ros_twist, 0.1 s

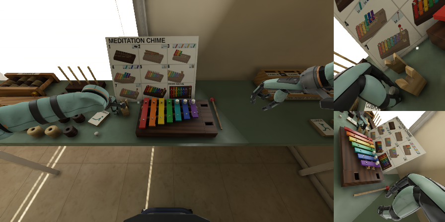R 491 -303 952, 0 0 -100, 82 57 0, 13, tips 13 21 105, 13 57 106, 5 37 62. L 594 247 793, 0 0 -100, -97 -26 0, 11, tips 13 -22 105, 13 -56 106, 6 -37 62. Base. Head 0 34. Camera 228 0 1232, 64 0 -77, 0 -100 0

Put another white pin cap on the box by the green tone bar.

right_twist: {linear: {x: 0.000, y: 0.000, z: 0.000}, angular: {x: 0.00, y: 0.00, z: 0.00}}
right_gripper: {position: 0.014}
right_thumb: {thumb_x: 0.000, thumb_y: 0.000, thumb_z: 0.000}
right_index: {index_x: 0.000, index_y: 0.000, index_z: 0.000}
right_middle: {middle_x: 0.000, middle_y: 0.000, middle_z: 0.000}
left_twist: {linear: {x: 0.000, y: 0.000, z: 0.000}, angular: {x: 0.00, y: 0.00, z: 0.00}}
left_gripper: {position: 0.005}
left_thumb: {thumb_x: -0.005, thumb_y: -0.013, thumb_z: 0.000}
left_index: {index_x: 0.000, index_y: 0.023, index_z: 0.000}
left_middle: {middle_x: 0.000, middle_y: 0.000, middle_z: 0.000}
cmd_vel: {linear: {x: 0.000, y: 0.000}, angular: {z: 0.00}}
head: {pan: 0.00, tilt: 0.00}
